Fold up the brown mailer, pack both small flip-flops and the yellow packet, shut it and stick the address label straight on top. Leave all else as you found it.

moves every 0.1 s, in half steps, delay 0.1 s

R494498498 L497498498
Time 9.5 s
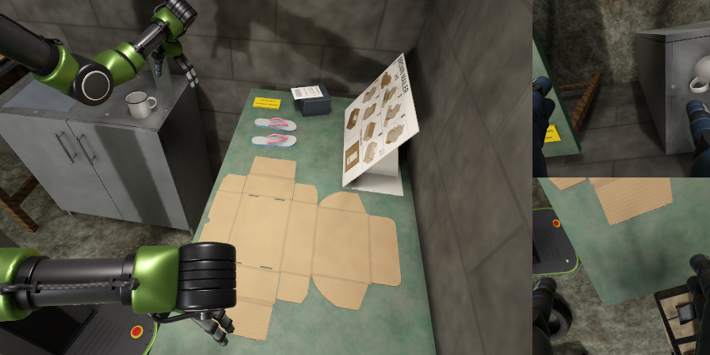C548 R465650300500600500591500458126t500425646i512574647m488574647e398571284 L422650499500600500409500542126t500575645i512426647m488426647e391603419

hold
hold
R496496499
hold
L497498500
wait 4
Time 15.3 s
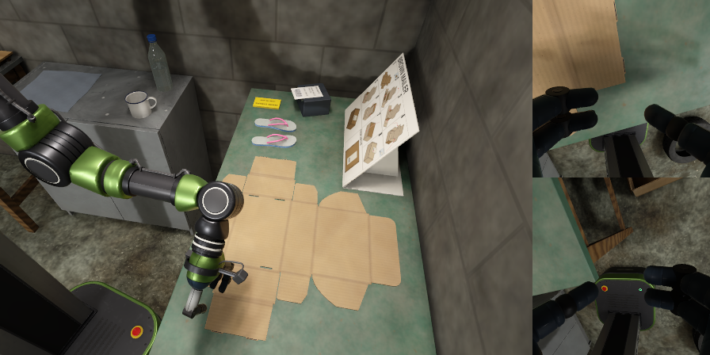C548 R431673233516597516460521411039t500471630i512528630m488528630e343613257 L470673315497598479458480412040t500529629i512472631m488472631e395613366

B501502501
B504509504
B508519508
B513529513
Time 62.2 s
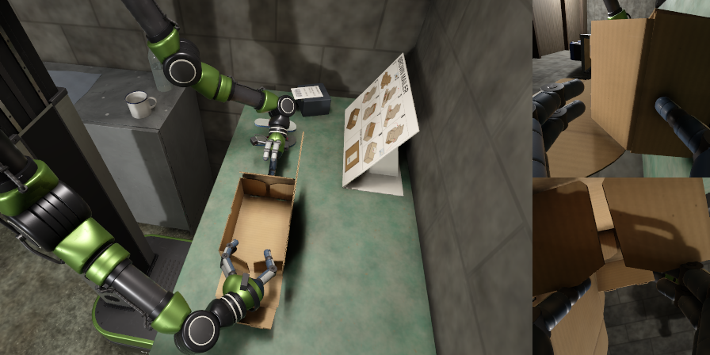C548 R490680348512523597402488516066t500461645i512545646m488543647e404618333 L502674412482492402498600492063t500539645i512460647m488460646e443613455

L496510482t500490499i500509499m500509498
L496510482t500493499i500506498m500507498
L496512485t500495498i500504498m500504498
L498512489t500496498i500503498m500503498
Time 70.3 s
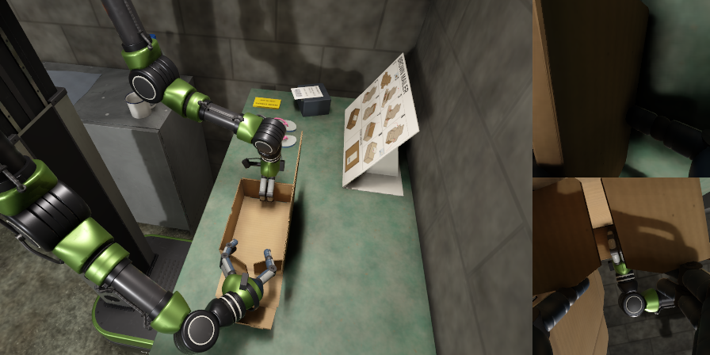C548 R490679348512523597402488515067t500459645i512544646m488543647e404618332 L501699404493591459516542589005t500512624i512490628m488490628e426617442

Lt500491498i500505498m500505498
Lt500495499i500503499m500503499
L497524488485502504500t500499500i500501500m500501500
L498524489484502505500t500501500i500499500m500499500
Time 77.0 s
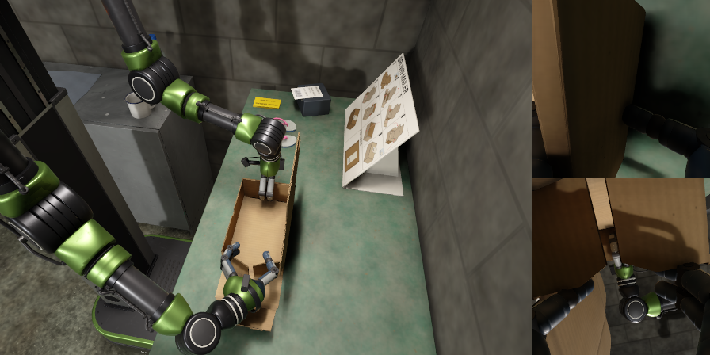C548 R491680347512523597402489515057t500465641i512538643m488540642e404618332 L501697404494594466517535592004t500509626i512489631m488488631e426617442

Rt500494500 L498512496514500498500t500501500i500499500
L500516497503500500500t500495499i500507496m500507496
L498516499494500501500t500487493i500514492m500514492
L500516497486500502500t500482488i500518489m500518490
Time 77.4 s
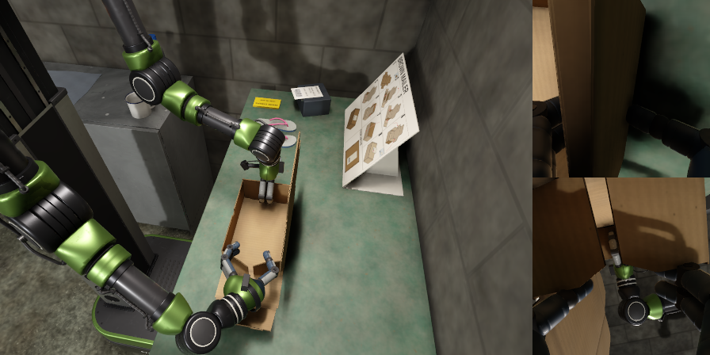C548 R491680347512523597402489515058t500464641i512538643m488540642e404618332 L501699404495596472517528594004t500511626i512489630m488489630e427617441

L498516496480500503500t500484489i500516491m500515491
L498516496479500505500
L499516494479500505500t500485491
L498518493481502506500i500516490
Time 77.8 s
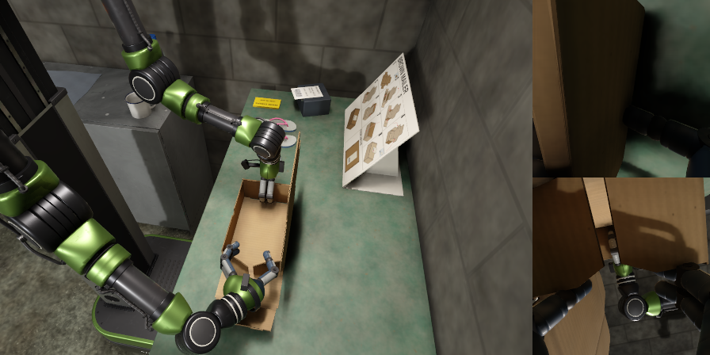C548 R490680348512523597402489515059t500463640i512537642m488540642e405618332 L501699404494593463516537591003t500509624i512489630m488489630e426617442

L498520493482500504500
L498522493482500504500
L497522490
L497524490t500487494i500514492m500513492
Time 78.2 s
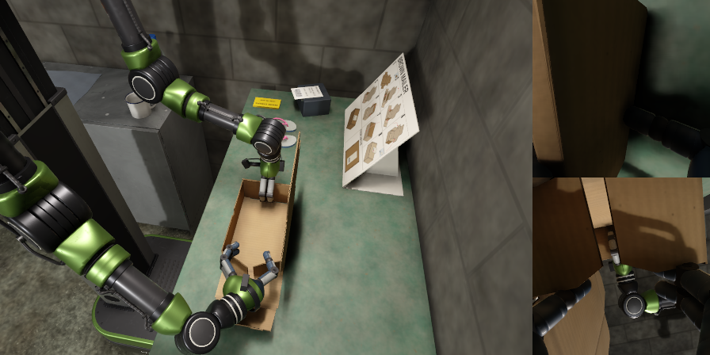C548 R490680347512523597402489515059t500462640i512537642m488540642e405618332 L501699404494591459516542589004t500511623i512490630m488490630e426617442

Lt500488496i500512494m500512494
L497524490t500489497i500511494m500511494
hold
L497526490t500494499i500506498m500506498
Lt500499500i500501500m500501500
Lt500501500i500499500m500499500
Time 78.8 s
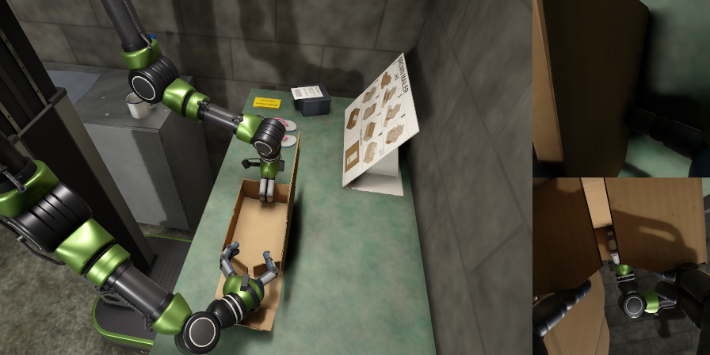C548 R490680347512523597402489515059t500462640i512537642m488540642e405618332 L501699403494591458516542589004t500511623i512490630m488490630e426617442

L498524493486502505500t500502501i500497500m500497500
L496524495486502505500t500502501m500497500
L495524496486500505500
L497524498486500505500i500500499m500500499
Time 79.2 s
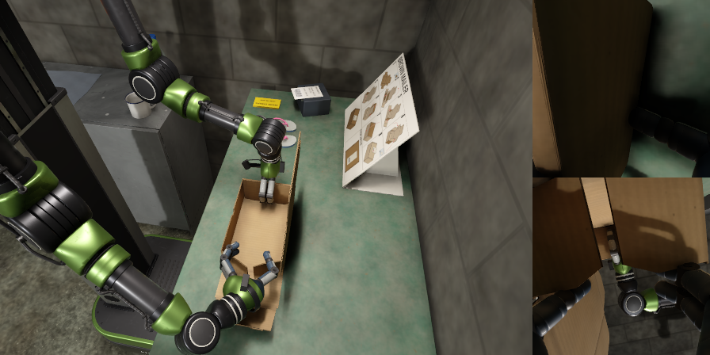C548 R490680347512523597402489515060t500462640i512538642m488540642e405618332 L501700403493589455517545588013t500515623i512486630m488486630e426617443

L497526498488500506500t500499501i500501499
L497520498t500499501i500501499m500501499
L497508500494500505500
L498494503498500503500t500506505i500494499m500494499
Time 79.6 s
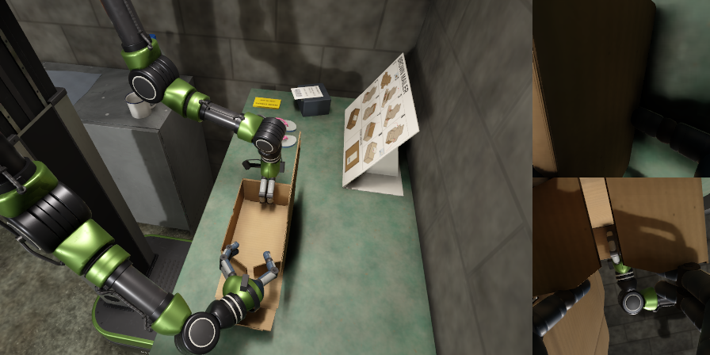C548 R490680347512523597402489515061t500461641i512538642m488540642e405618332 L501700402493588453516548586015t500517623i512484630m488484630e426618443

L498480506503500502500t500509507i500493500m500493500
L498472506516502499500t500515507i500488500m500488500
L500472507528502496500t500509503i500490500m500490500
L499480504536500495500t500508500i500488499m500488499
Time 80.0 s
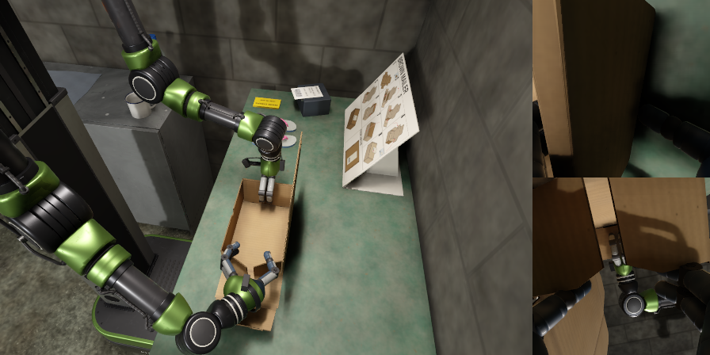C548 R491680347512523597402489515061t500462640i512540643m488540642e404618332 L501697403492590458516543589037t500528630i512474630m488474630e425618443

L500488500540500492500t500502499
L500492497540500492500t500503501i500491501m500491501
L500494497540500492500
L500496497535500493500i500500502m500501502
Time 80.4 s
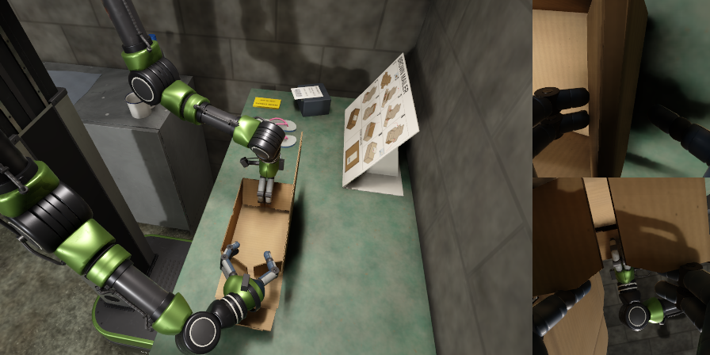C548 R491680347512523597402489515061t500462640i512540643m488540642e404618332 L501695404496598479518521596053t500533630i512463630m488463630e427617439

Li500505501m500505501
hold
Li500504501m500504501
Li500503501m500504501
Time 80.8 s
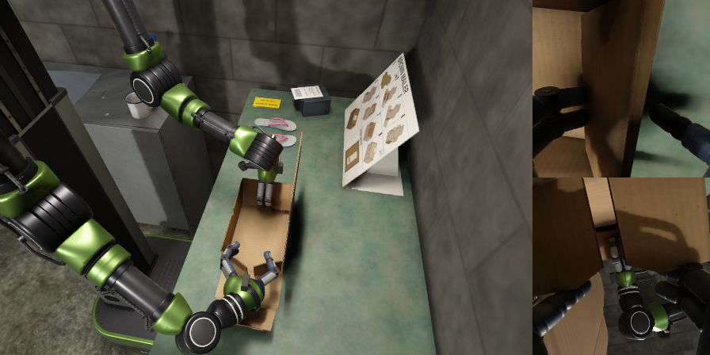C548 R491680347512523597402489515061t500462640i512540643m488540642e404618332 L501694404499600491518509598052t500534631i512465632m488465632e428616437

Li500503500
Lm500503500
hold
Li500502500m500502499
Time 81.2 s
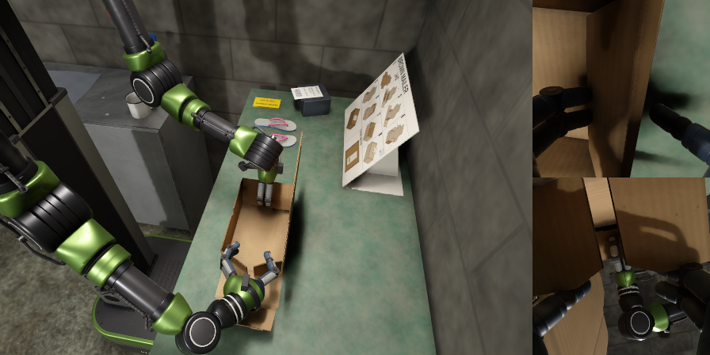C548 R491680347512523597402489515061t500462640i512540643m488540642e404618332 L501694404498600491518509598049t500534631i512467632m488467633e428616437

L500502500t500499500i500501500m500501500
L500510497494500501500t500491497i500506498m500506498
L499518494492500501500t500485494i500511497m500511497
L498524493489500502500t500479489i500516494m500515494
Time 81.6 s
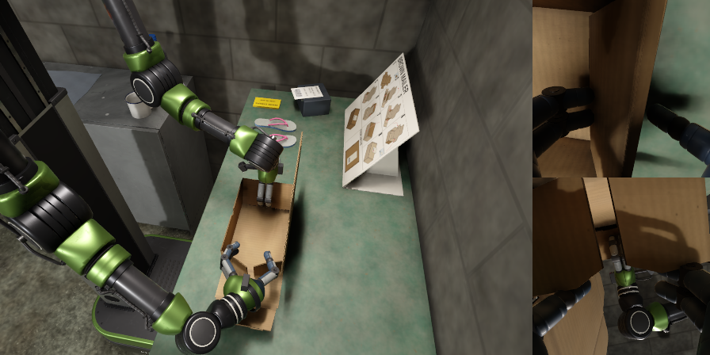C548 R491680347512523597402489515061t500462640i512540643m488540642e404618332 L501695403498599489518511598036t500526628i512472631m488472631e428616437

L498522496489500502500t500487493i500511496m500511496
L500516500t500492496i500508497m500508498
L500510500t500495499m500504500
L500506500t500487496i500512496m500512496
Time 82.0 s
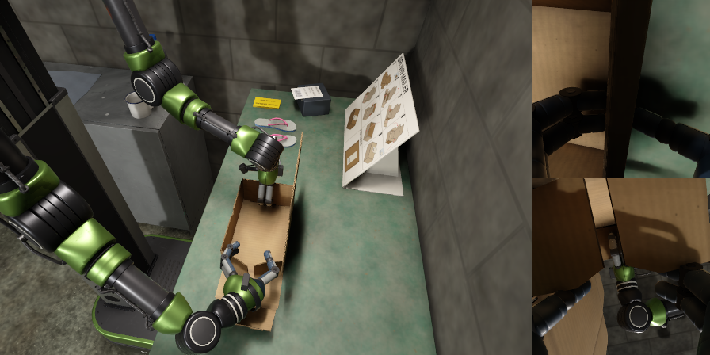C548 R491680348512523597402489515061t500462640i512540643m488540642e404618332 L501698404497599484518516597013t500514622i512484627m488484627e428616438

L499504502497500500500i500512496m500512495
L500500503486500502500t500488497i500511497m500511496
L500496500475500504500t500489497i500509498m500509497
L500494500468500506500t500489496m500510496
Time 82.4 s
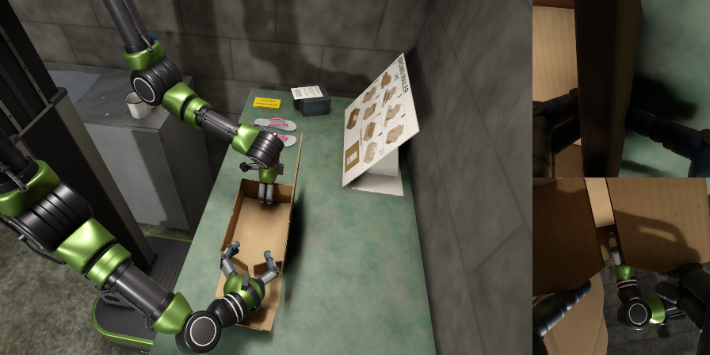C548 R491680348512523597402489515061t500462640i512540643m488540642e404618332 L501698404496597478517522596003t500509622i512489627m488489628e427617439

L501494498469500505500t500488495i500512494m500512494
L500494497478500503500t500487494i500513493m500513493
L500494497486500502500i500514492m500514492
Lm500514490
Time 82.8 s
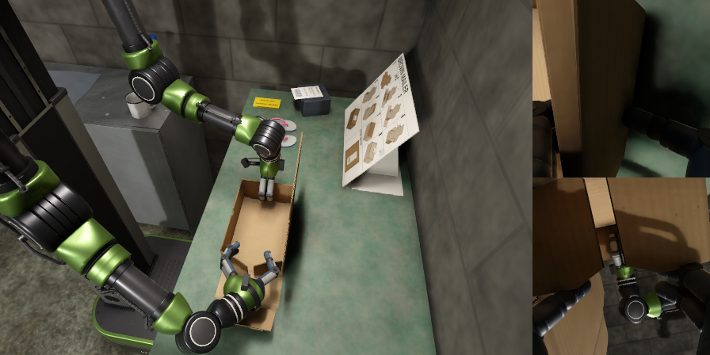C548 R491680348512523597402489515061t500462640i512540643m488540642e404618332 L501697404494593465516536592003t500509624i512488630m488488630e425618442

hold
Li500515490m500515490
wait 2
L499502494510502497500t500492496i500510494m500509494
L499504494518500496500t500499499i500502499m500502499
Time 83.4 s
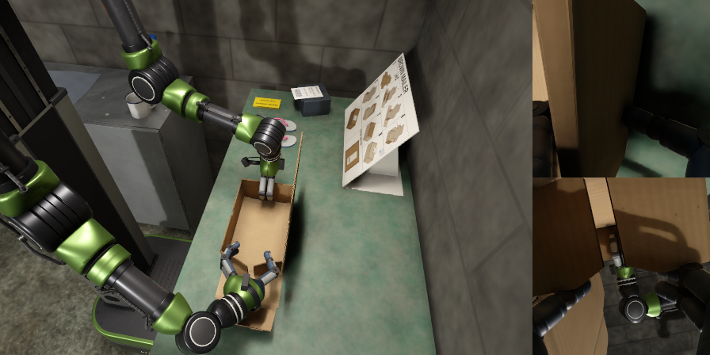C548 R491680347512523597402489515061t500462640i512540643m488540642e404618332 L501697404494593464516536592003t500509624i512488630m488488630e425618442

L499510494518500496500t500501500i500499500m500499500
L499516494t500503504i500502499m500502499
L498518496500500500500t500495499i500509495m500509495
L500518497490500503500t500487493i500515492m500515492
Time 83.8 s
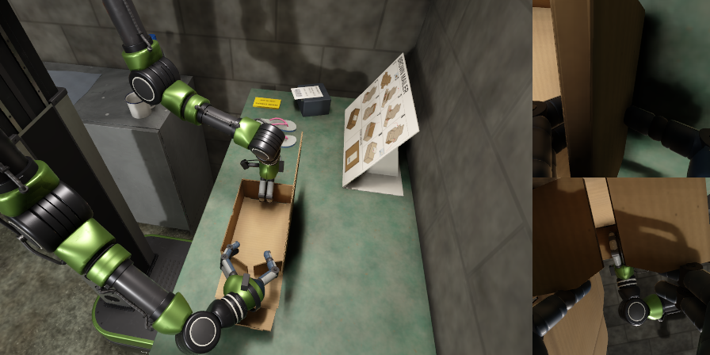C548 R491680348512523597402489515061t500462640i512540643m488540642e404618332 L501698404496596472517528594006t500511626i512488630m488488630e427617440

L500514497482500504500t500483488i500515492m500515492
L498514496479500505500
L498516496479502505500t500485490
L499516494479500505500t500485491
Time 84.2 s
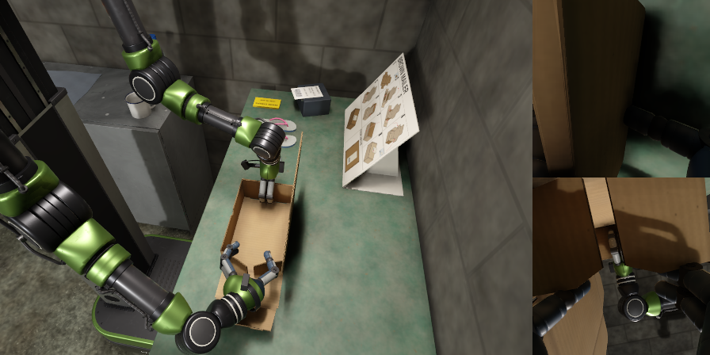C548 R490680348512523597402489515061t500461640i512540643m488540642e405618332 L501699404494593464516537592003t500510624i512490629m488490629e426617442

L499518494482500504500i500515491m500515491
L498520493482500504500
L498522493
hold
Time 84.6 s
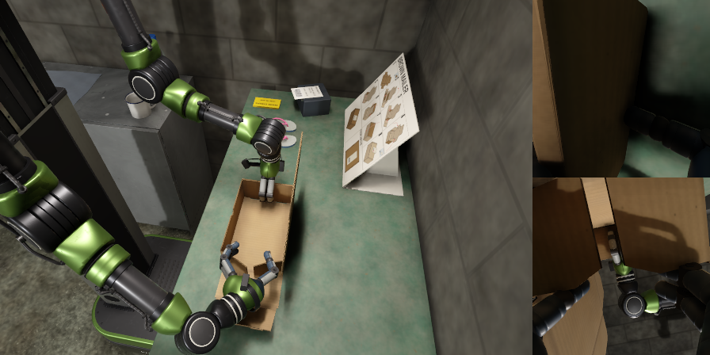C548 R490680347512523597402489515062t500461641i512539643m488540642e405618332 L501699404493591459516542589004t500511623i512490629m488490629e426617442

L498524493
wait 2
L499524492t500485493i500514492m500514492
L497524490t500487494i500513493m500513493
L497526490t500488495i500512493m500512493
L497528490t500488496i500511494m500512494
